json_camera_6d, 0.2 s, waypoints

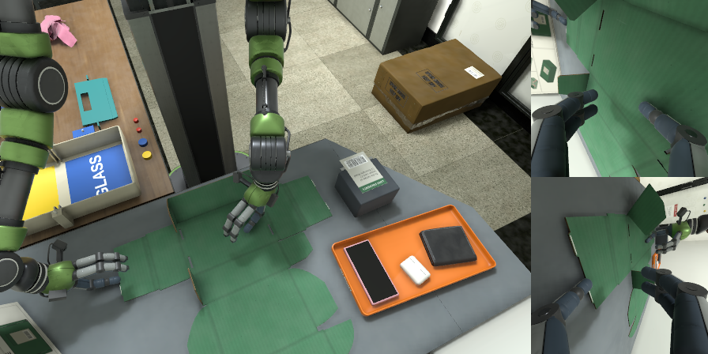R -340 217 776, 82 4 57, 47 -61 -63, 68, tips 0 -47 146, 12 38 146, -12 38 146. L -63 134 845, -45 84 30, 48 -5 88, 56, tips 0 36 144, 12 -38 147, -12 -38 147. Base. Camera 821, 0 -55 -84
{"right": {"position": [-0.340, 0.217, 0.776], "rotation": [-0.325, -0.788, 0.524, 0.469, -0.615, -0.634], "gripper": 0.068, "thumb": [0.000, -0.047, 0.146], "index": [0.012, 0.038, 0.146], "middle": [-0.012, 0.038, 0.146]}, "left": {"position": [-0.063, 0.134, 0.845], "rotation": [-0.749, -0.543, 0.378, 0.481, -0.054, 0.875], "gripper": 0.056, "thumb": [0.000, 0.036, 0.144], "index": [0.012, -0.038, 0.147], "middle": [-0.012, -0.038, 0.147]}, "base": [0.000, 0.000, 0.000]}

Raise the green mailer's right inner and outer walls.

{"right": {"position": [-0.334, 0.212, 0.774], "rotation": [-0.325, -0.790, 0.519, 0.455, -0.612, -0.647], "gripper": 0.052, "thumb": [0.000, -0.040, 0.146], "index": [0.012, 0.038, 0.146], "middle": [-0.012, 0.038, 0.146]}, "left": {"position": [-0.065, 0.137, 0.862], "rotation": [-0.749, -0.552, 0.366, 0.472, -0.057, 0.880], "gripper": 0.092, "thumb": [0.000, 0.072, 0.142], "index": [0.012, -0.038, 0.147], "middle": [-0.012, -0.038, 0.147]}, "base": [0.000, 0.000, 0.000]}
